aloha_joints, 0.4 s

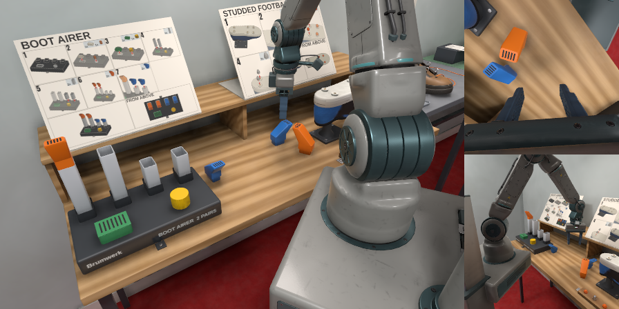R joints 60 25 12 117 -6 38 116, 356 -320 185, 1 0 -100, -33 95 0, 56. Torso joints 576. Base. Camera 80 495 603, 41 -72 -56, -88 -46 -5
[1.052, 0.443, 0.211, 2.042, -0.106, 0.666, 2.031, 0.51, 0.576, 0.000, 0.000, 0.000]

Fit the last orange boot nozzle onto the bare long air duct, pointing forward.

[1.145, 0.546, 0.117, 1.962, -0.076, 0.642, 2.126, 0.51, 0.576, 0.000, 0.000, 0.000]
